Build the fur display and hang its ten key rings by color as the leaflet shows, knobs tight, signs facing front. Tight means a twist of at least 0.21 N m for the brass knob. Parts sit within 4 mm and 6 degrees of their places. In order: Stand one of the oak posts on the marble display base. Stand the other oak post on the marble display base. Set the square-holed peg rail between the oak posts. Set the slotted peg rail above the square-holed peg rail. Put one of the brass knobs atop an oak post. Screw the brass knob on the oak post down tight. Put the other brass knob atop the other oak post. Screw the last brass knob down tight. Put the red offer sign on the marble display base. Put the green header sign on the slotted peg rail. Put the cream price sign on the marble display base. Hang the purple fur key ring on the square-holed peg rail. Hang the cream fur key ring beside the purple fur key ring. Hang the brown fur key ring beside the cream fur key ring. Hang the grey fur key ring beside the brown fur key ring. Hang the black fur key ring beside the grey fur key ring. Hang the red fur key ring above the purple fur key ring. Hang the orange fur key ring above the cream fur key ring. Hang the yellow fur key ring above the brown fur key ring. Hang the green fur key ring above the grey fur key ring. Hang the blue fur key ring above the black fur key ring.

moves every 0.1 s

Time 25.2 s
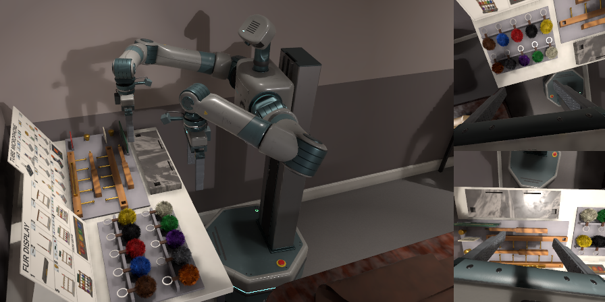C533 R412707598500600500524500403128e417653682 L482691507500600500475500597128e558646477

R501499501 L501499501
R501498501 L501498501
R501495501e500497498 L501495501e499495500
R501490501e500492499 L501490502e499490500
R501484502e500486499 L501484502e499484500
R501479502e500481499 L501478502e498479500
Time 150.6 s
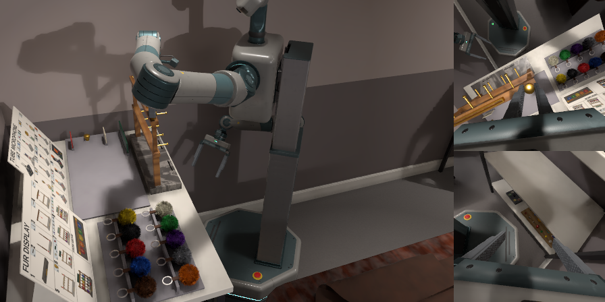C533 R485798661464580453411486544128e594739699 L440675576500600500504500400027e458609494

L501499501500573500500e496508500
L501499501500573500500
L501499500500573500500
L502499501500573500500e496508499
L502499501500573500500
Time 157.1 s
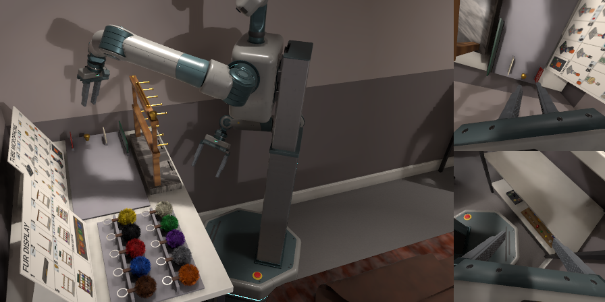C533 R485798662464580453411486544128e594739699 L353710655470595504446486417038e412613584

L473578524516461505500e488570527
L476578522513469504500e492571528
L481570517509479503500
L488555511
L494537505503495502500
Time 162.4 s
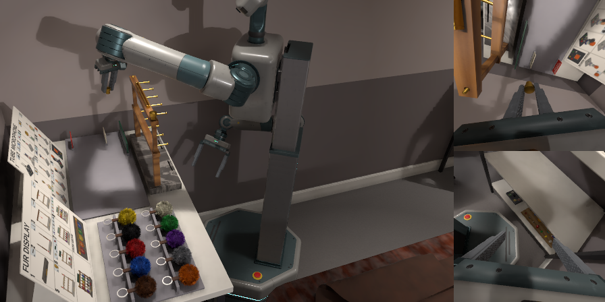C533 R485798661464580452411486544128e594739699 L377691664473593526430499429027e415606569

L554431500500526499500
L554431500500525499500e516471477
L553433500500523499500e517472481
L551438500500521500500
L545455500500517500500
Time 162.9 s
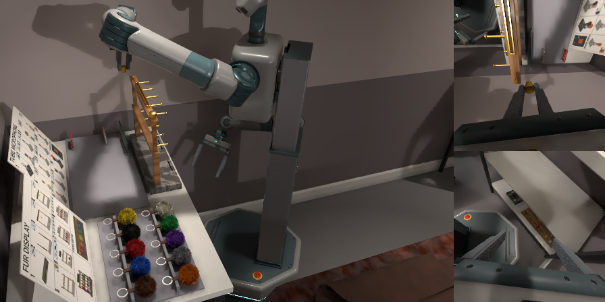C533 R485798661464580452411486544128e594739699 L397665664482593533411499454027e422594559

L537473500500512500500
L526493500500508499500
L516506500500506499500
L508509500
hold
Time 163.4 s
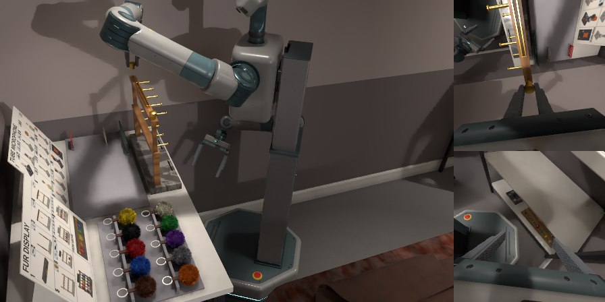C533 R485798661464580453411486544128e594739699 L405663664486593535407500463027e423593557

hold
hold
hold
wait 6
L500504504
L498509509
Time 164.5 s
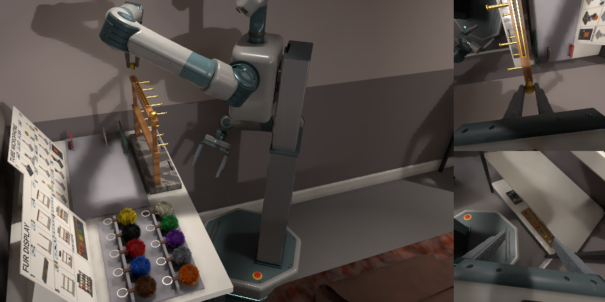C533 R485798661464580453411486544128e594739699 L405664665486593535407500464027e423594557

L497514514
L496516515
L498516512
L499516506
L500513502
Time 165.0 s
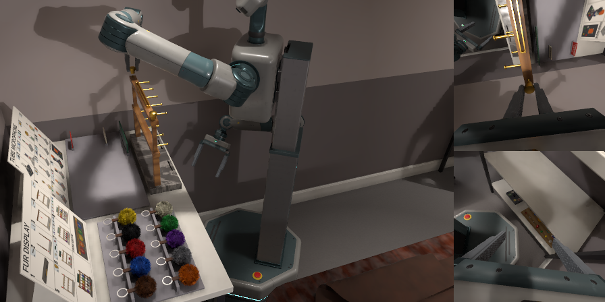C533 R485798662464580453411486544128e594739699 L403670669487593535407500464027e420596562

L501511500
L501509500e499501503
L501508500e499500503
Le499500502
hold
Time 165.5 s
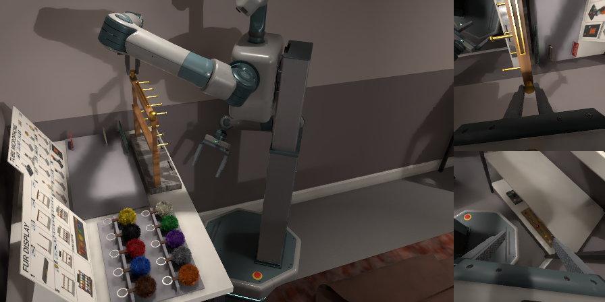C533 R485798661464580453411486544128e594739699 L403674670486593535407500464027e419597563

L502501500500500500500
hold
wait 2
L501501499500500500515
hold
hold
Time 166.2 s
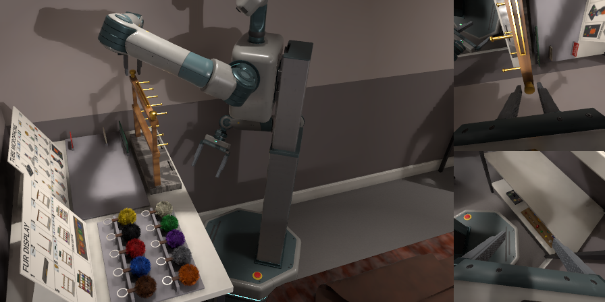C533 R485798661464580453411486544128e594739699 L403674670486593535407500464042e419597563

hold
L502498500497500499500
L502499500493500497500
L501499499486500495500
L501499499477500492500
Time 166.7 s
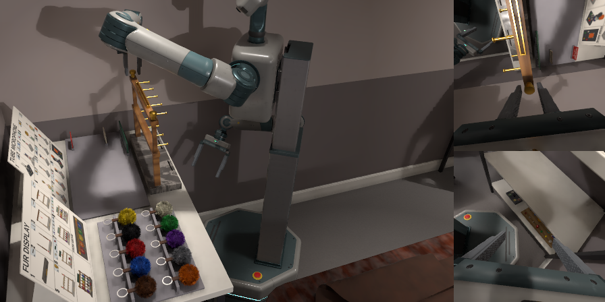C533 R485798661464580453411486544128e594739699 L403675669489596526407500464042e419597567

L502498498473500490500
L503497499475500491500
L503497499482489492500
L503498498490469495500
L502498498496451498500e511485516
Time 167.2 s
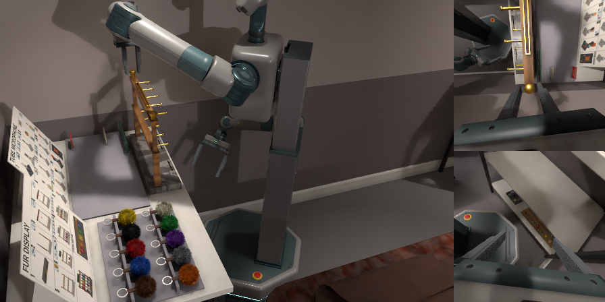C533 R485798662464580452411486544128e594739699 L404674669500600500414500448042e420594586

L501498498499440500500
L501498499500435501500
L501499499500434501500
L501499499500433501500e515478510
L501499499500433500500
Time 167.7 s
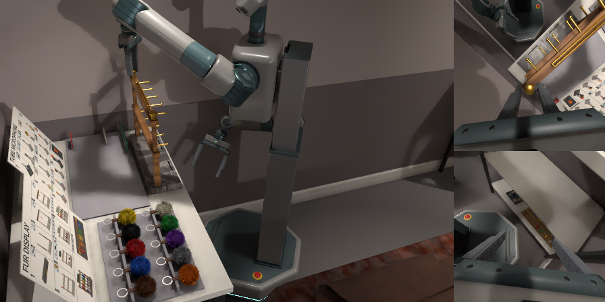C533 R485798662464580453411486544128e594739699 L404674669500600499485499401042e425587589

L501499499500433500500
L500499499500434501500
L500499500500434501500e520478515
L501499499500433501500
L501498499500433501500
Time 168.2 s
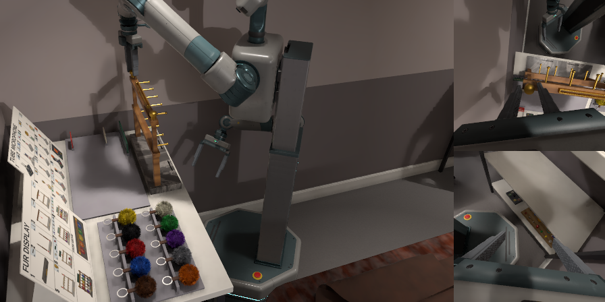C533 R485798662464580452411486544128e594739699 L403674669500600499562499422042e432578595

L501498499500433501500
L501499499500444501500
L501499499501464500500
L501499499501482500500
hold
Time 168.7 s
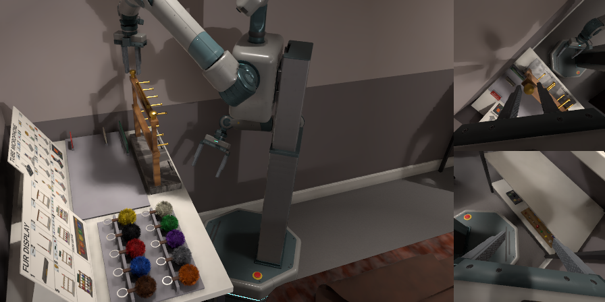C533 R485798662464580452411486544128e594739699 L404674669500600500597500477042e439572600

L500499499500498500500
hold
hold
L501499499500500500460
L501499499500500500460
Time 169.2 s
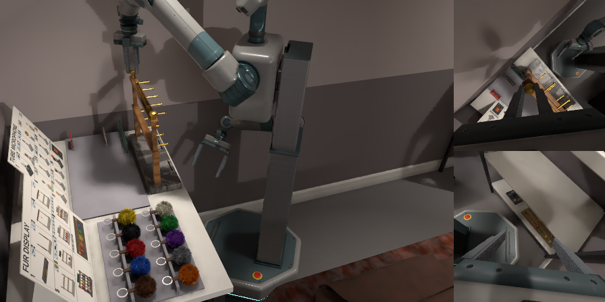C533 R485798662464580452411486544128e594739699 L403674669500600500598500479027e439572600

L501499499500500500473
hold
L501499499500513500500
L501499499500535500500e480518485
L501499499500555500500
L501499499500567500500
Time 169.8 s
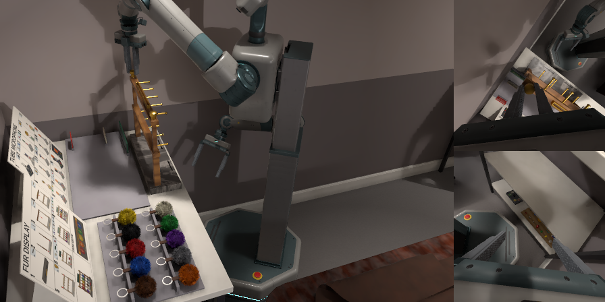C533 R485798662464580452411486544128e594739699 L404674669500600499592500461027e435575597

L500499498500572499500
L501499499500574499500
L501499499500575499500
L502499499500575499500
L501499499500575499500
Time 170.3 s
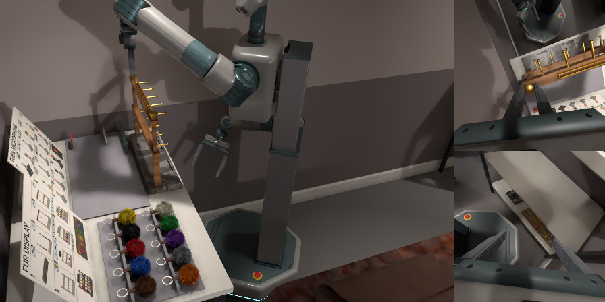C533 R485798662464580452411486544128e594739699 L403674669500600500508500400027e426586590

L501500499500575500500e483525492
L501500499500576500500
L501500499500576500500
L501500499500575500500
L501500499499575499500e488523497
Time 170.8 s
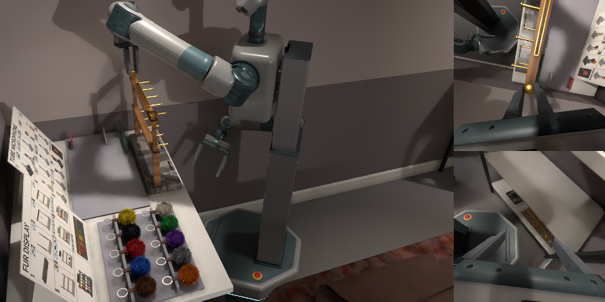C533 R485798662464580452411486544128e594739699 L403674669500600500419500442027e420595586

L501500499499575499500
L501500500499575499500
L502500500500575500500e491520499
L502500500500575499500
L502500499500576499500
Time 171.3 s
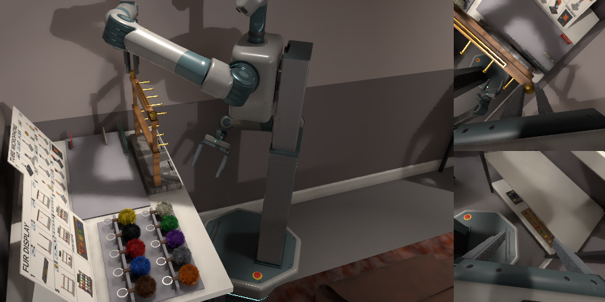C533 R485798662464580453411486544128e594739699 L403674669499600500408500539027e416603585

L502500499499576499500
L502500499499575499500e495513501
L502500499499574499500
L502500499499573499500e497510502
L501500499499574499500
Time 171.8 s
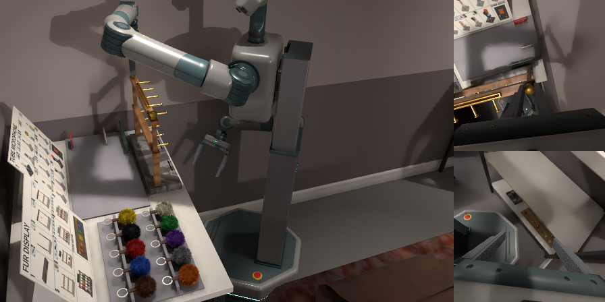C533 R485798662464580453411486544128e594739699 L403674669499600500475500597027e413609585

L501500499499574499500
L501500499499575500500e495515502
L501500499499565500500
L501500499499544500500
hold
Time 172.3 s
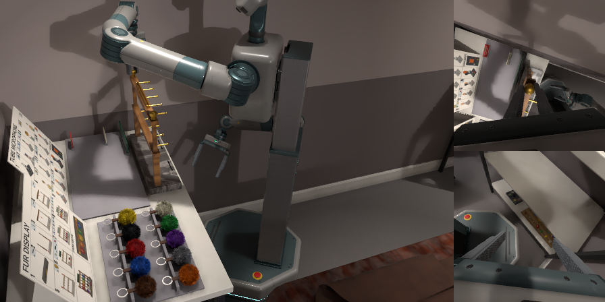C533 R485798662464580453411486544128e594739699 L403674669500600500569500572027e412614585

hold
hold
hold
hold
L501500499500500500515
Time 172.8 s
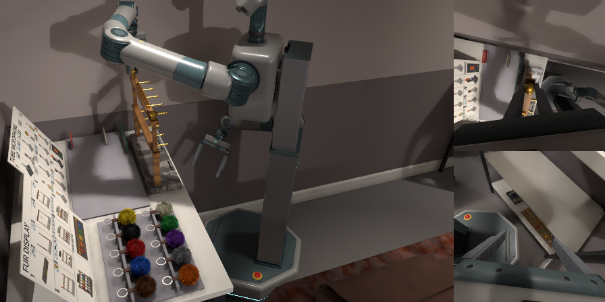C533 R485798662464580452411486544128e594739699 L403674669500600500574500567027e412615585

hold
hold
hold
L501499499500490500500
L501499499500469500500
L501499499500448500500e504488500
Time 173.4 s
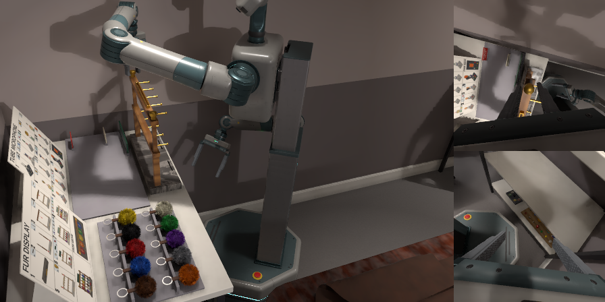C533 R485798662464580453411486544128e594739699 L403674669500600500571500570042e412614585

L501499499500435500500
L502498499500429500500
L501498500500427501500
L501498499500427501500
L501499500500427501500e506484501
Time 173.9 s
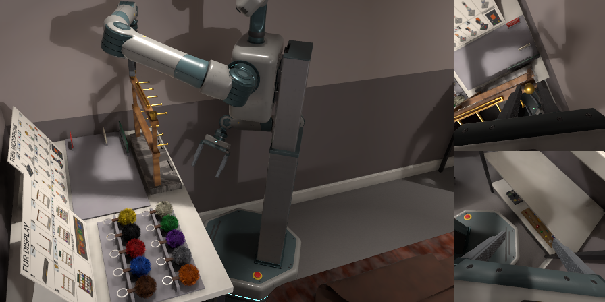C533 R485798662464580453411486544128e594739699 L403674669500600499481501598042e414609585

L501499499500427500500
L502499500501426500500e508480501
L501499499501426500500
L501499499501426501500
L501499499500426501500
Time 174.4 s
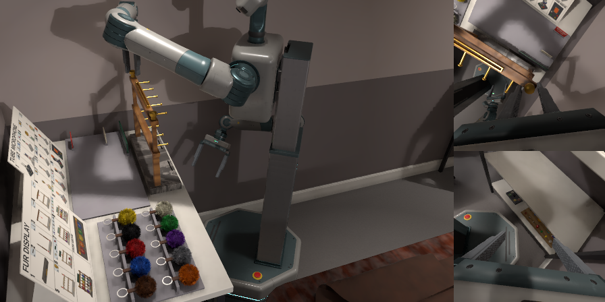C533 R485798662464580452411486544128e594739699 L404674669500600500407500537042e417601585

L501498499500427501500e510480504
L501499500500427500500
L501498499501427500500
L501499499501426500500e513478506
L501499499500426501500
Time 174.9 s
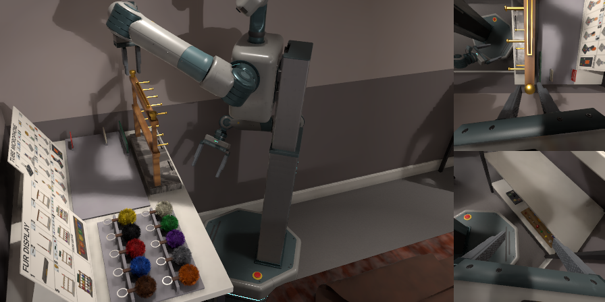C533 R485798662464580452411486544128e594739699 L404674669500600500419500442042e421593587

L501499499500426501500
L501498499500426501500
L501498499500427501500
L500499499500427500500e518476512
L500499499500427500500
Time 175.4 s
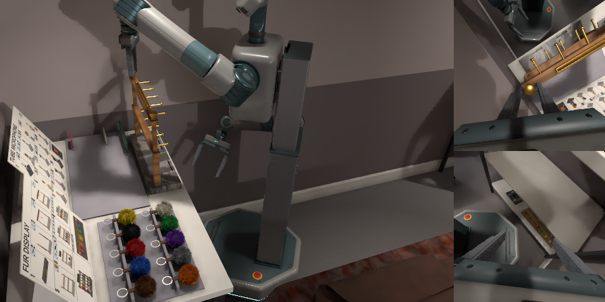C533 R485798662464580453411486544128e594739699 L404674669500600499506499400042e427584591

L500499499500426501500
L501498500500426501500
L501498499500426501500
L501499499500437501500
L501499499500458500500
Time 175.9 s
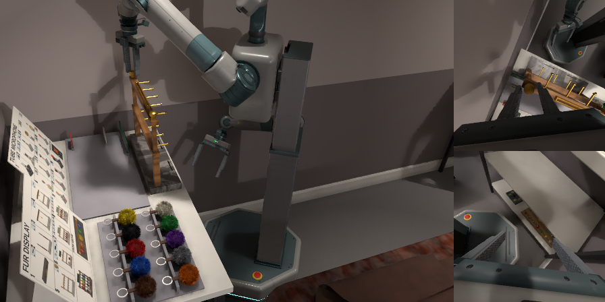C533 R485798662464580452411486544128e594739699 L404674669500600499587500450042e436575597

hold
L501499499500492500500
hold
L501499499
hold
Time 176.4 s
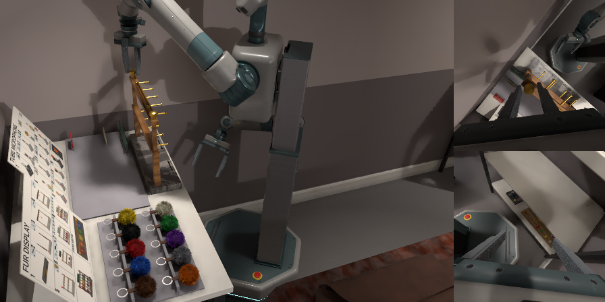C533 R485798662464580452411486544128e594739699 L404674669500600499594500467042e437573599

L501499499500500500460
L501499499500500500460
L501499499500500500469
hold
L501499499500511500500e491508493
L501499499500532500500e480518485
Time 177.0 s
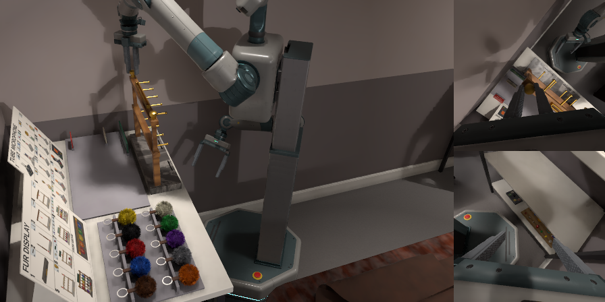C533 R485798662464580452411486544128e594739699 L404674669500600499594500467027e437573599

L501499499500552500500
L500499499500565499500
L500499499500571499500
L501499499500573499500
L501499499500573499500
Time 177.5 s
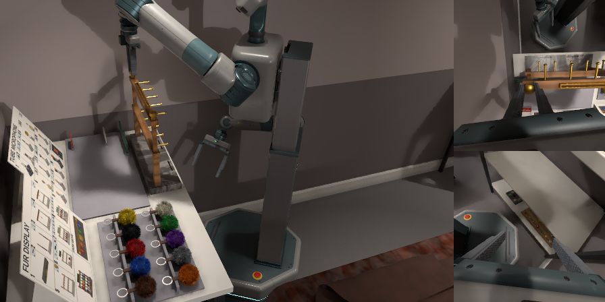C533 R485798662464580452411486544128e594739699 L403674669500600499539499408027e428583591

L502499499500573499500
L501500499500573499500e483525491
L501500499500574499500
L501500499500574499500
L501500499500574499500
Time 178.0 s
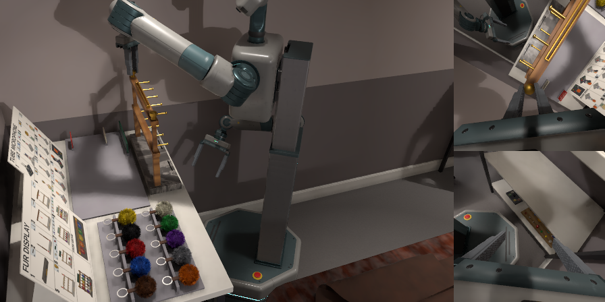C533 R485798662464580453411486544128e594739699 L403674669500600499443499418027e421592587

L501500500500574499500e488523496
L502500500500574499500
L502500500500574499500
L502500500500574499500
L501500499500574499500
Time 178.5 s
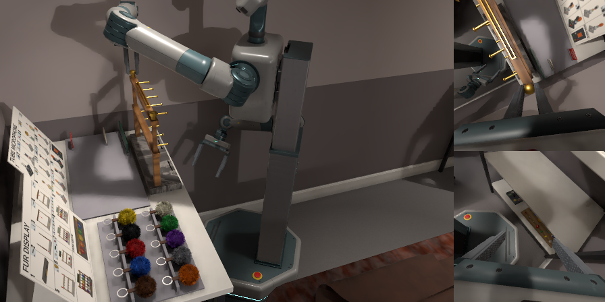C533 R485798662464580453411486544128e594739699 L403674669499600500400499504027e417601585

L501500499500574499500e491521499
L502500499500573499500
L502500499499572499500
L502500499499572499500e496511502
L502500499499573499500
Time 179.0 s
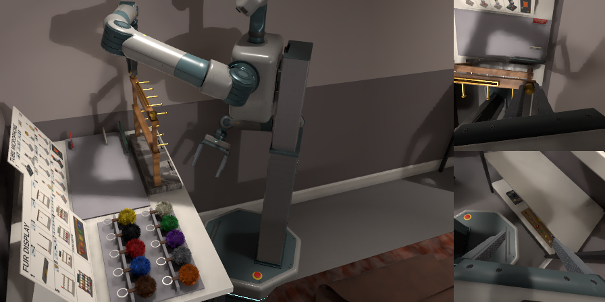C533 R485798662464580453411486544128e594739699 L403674669499600500449500586027e414608585

L502500499499573499500
L502500499499574499500e496513502
L501500499499574500500
L501500499499574500500
L501500499499565500500
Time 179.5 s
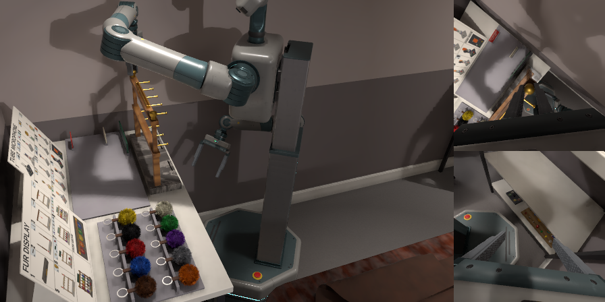C533 R485798662464580452411486544128e594739699 L404674669500600500545500589027e412613585

L501500499499545500500
hold
hold
hold
hold
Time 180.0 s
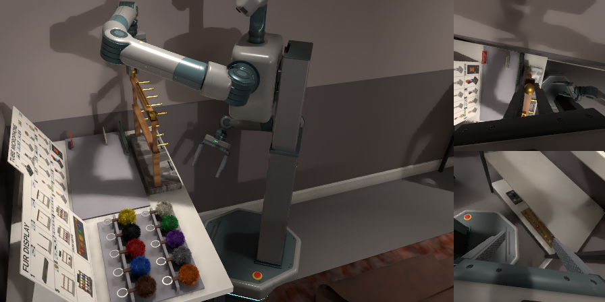C533 R485798662464580452411486544128e594739699 L404674669500600500576500565027e412615585

hold
L501500499500500500515
hold
hold
hold
L501499499500492500500
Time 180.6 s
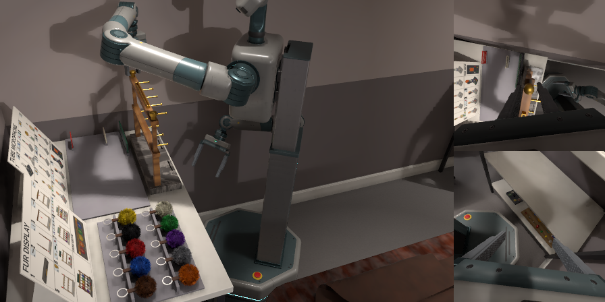C533 R485798662464580453411486544128e594739699 L403675669500600500576500565042e411616585

L501499499500471500500
L501499499500450500500e503489501
L501498499500435500500
L501499499500429500500
L501499500500427501500e506483501
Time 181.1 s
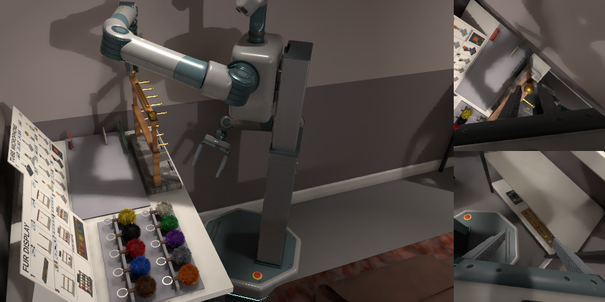C533 R485798662464580453411486544128e594739699 L404675669500600500534500594042e413612585

L501499499500427501500
L501499499500426500500
L501498499500426500500
L501499500501426500500e507482502
L501499500500426501500
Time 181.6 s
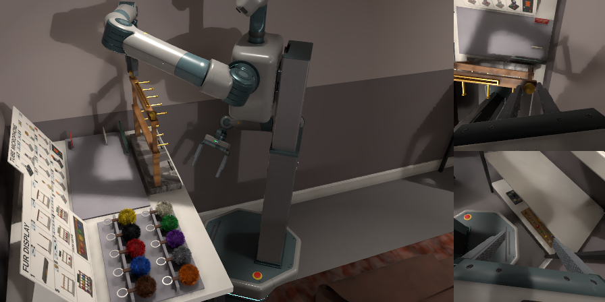C533 R485798662464580453411486544128e594739699 L403675669500600499432501573042e415605585

L502499500500426501500
L502498499500426501500
L501498499501426501500e510480502
L500499499501426501500
L500499499501426500500
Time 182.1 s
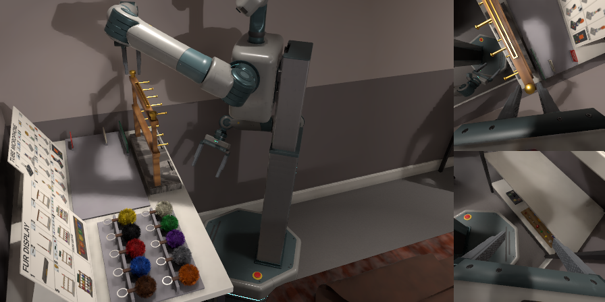C533 R485798662464580452411486544128e594739699 L403675669500600499402499481042e419597586

L501499499501426500500e512478506
L501498499500426500500
L501499499500427501500
L501499499500427501500
L501498500500426501500
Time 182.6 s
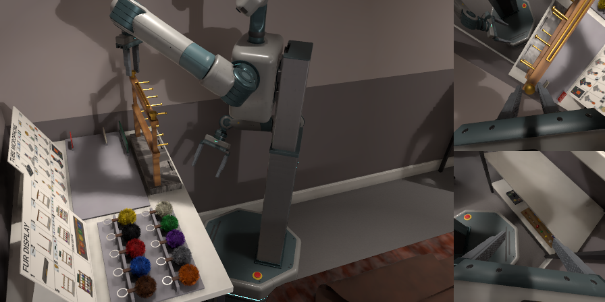C533 R485798662464580452411486544128e594739699 L403675669500600499463499407042e424588589

L501498499500426500500e518476512
L501498499500426500500
L501499499500426501500
L501499500500426501500
L501499499500426501500
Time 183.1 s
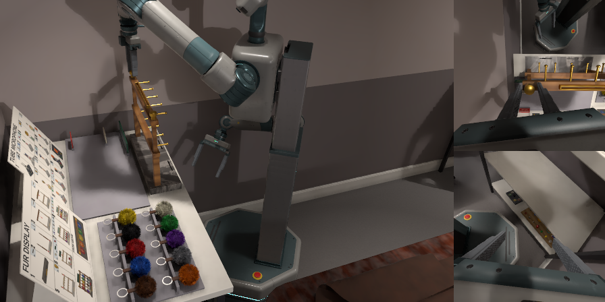C533 R485798662464580452411486544128e594739699 L404674669500600499559499419042e431579594

L501499499500435501500
L500498499500455501500
hold
hold
hold
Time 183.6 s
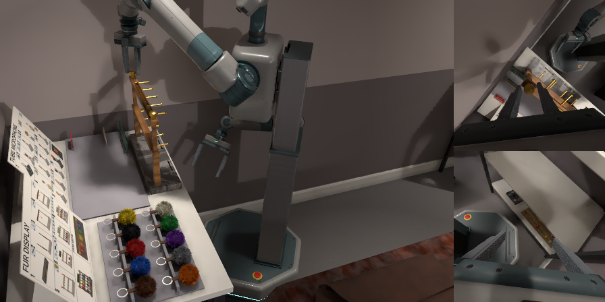C533 R485798662464580452411486544128e594739699 L403674669500600499594500466042e437574598

hold
hold
L502499499500500500460
L502499499500500500460
L501499499500500500472
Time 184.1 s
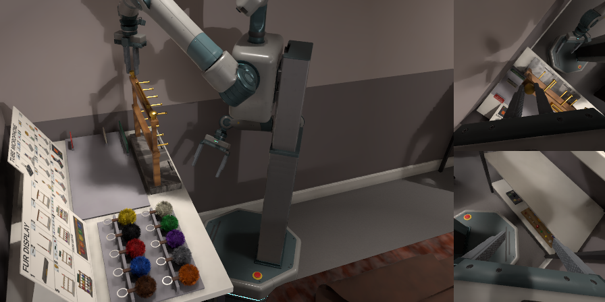C533 R485798662464580452411486544128e594739699 L403674669500600499594500467027e437574598

hold
L501500499500509500500e492507494
L501500499500529499500e482517486
L501500499500550499500
L501500499500565499500
L501500499500571499500
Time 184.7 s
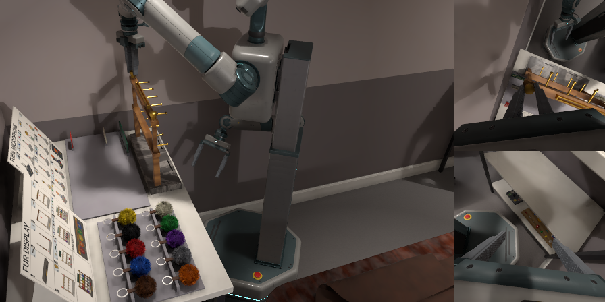C533 R485798662464580452411486544128e594739699 L404674669499600499579500438027e431579594

L501500499500573499500
L501500499500574499500
L501500499500574499500
L501500499500574499500
L501500499500574499500e484525493
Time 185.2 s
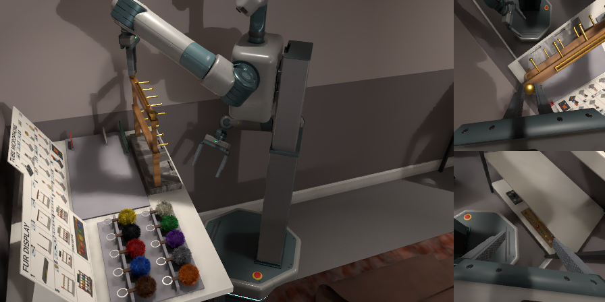C533 R485798662464580453411486544128e594739699 L403674669499600500491499400027e423589588

L501500500500574499500
L501500500500574499500
L501500500500574499500
L501500500500574499500
L501500500500574499500e490521497
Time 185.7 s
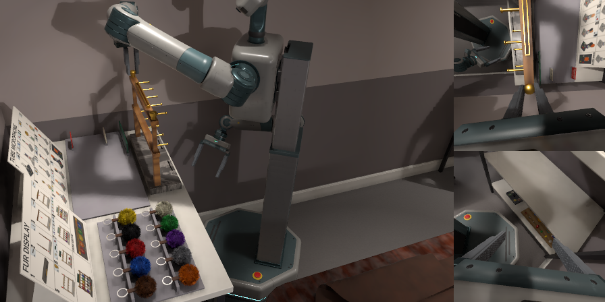C533 R485798661464580453411486544128e594739699 L403674669500600499407499464027e418598586

L501500500500574499500
L502500500500574499500
L502500500500574499500
L502500500500574499500
L502500500500573499500e493518500
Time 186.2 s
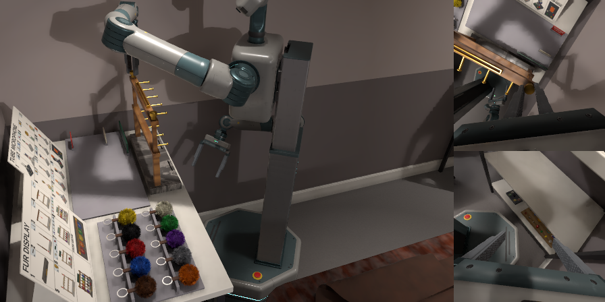C533 R485798662464580453411486544128e594739699 L403674669499600500420500560027e415606585

L502500500499572499500e496511501
L502500500499572499500
L502500500499573499500e496512502
L501500499499574499500
L501500499499574499500
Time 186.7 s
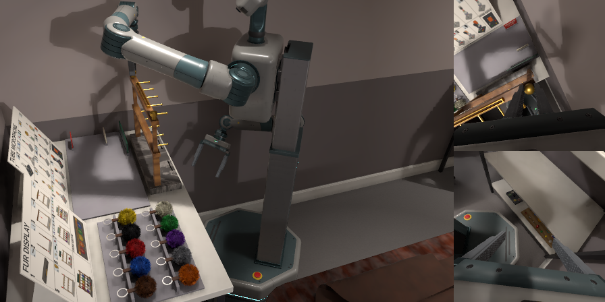C533 R485798662464580452411486544128e594739699 L403674669500600500506500600027e413611585

L501500499499574499500e496514502
L501500499499567500500
L502500499500547500500
L502500499500526500500
hold
